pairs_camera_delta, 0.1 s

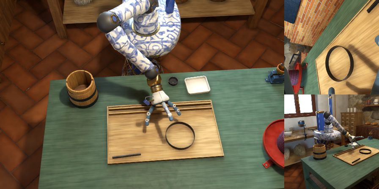R 119 129 1480, 29 96 -1, -17 7 98, 142, tips 0 -101 134, 87 50 135, -87 50 134. Base. Camera 1442, 0 -54 -84

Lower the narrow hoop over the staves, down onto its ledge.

position x=+48 y=+26 z=-1 rotation rx=-1.5 ry=-1.9 rz=-3.6 thumb thumb_x=+0 thumb_y=+0 thumb_z=+0 index index_x=+0 index_y=+0 index_z=+0 middle middle_x=+0 middle_y=+0 middle_z=+0 | base forward=+0 left=+0 turn_left=+0.0
